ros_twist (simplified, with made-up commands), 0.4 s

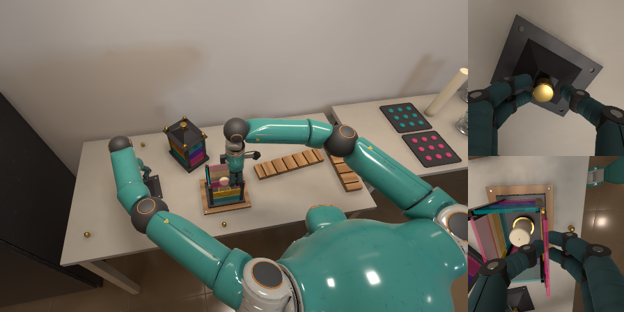R 405 185 185, -8 3 -100, -99 7 8, 0, tips 0 -8 145, 12 8 146, -12 7 147. L 557 528 59, 0 1 -100, 49 -87 -1, 33, tips 0 26 145, 12 -25 146, -12 -25 146. Base. Camera -37 333 953, 56 -19 -80, -28 -96 3

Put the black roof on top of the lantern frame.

right_twist: {linear: {x: 0.001, y: 0.001, z: -0.003}, angular: {x: 0.00, y: 0.00, z: 0.00}}
right_gripper: {position: 0.000}
right_thumb: {thumb_x: 0.000, thumb_y: 0.000, thumb_z: 0.000}
right_index: {index_x: 0.000, index_y: 0.000, index_z: 0.000}
right_middle: {middle_x: 0.000, middle_y: 0.000, middle_z: 0.000}
left_twist: {linear: {x: 0.000, y: 0.000, z: 0.000}, angular: {x: 0.00, y: 0.00, z: 0.00}}
left_gripper: {position: 0.030}
left_thumb: {thumb_x: 0.000, thumb_y: -0.006, thumb_z: 0.000}
left_index: {index_x: 0.000, index_y: 0.008, index_z: 0.000}
left_middle: {middle_x: 0.000, middle_y: 0.010, middle_z: 0.000}
cmd_vel: {linear: {x: 0.000, y: 0.000}, angular: {z: 0.000}}
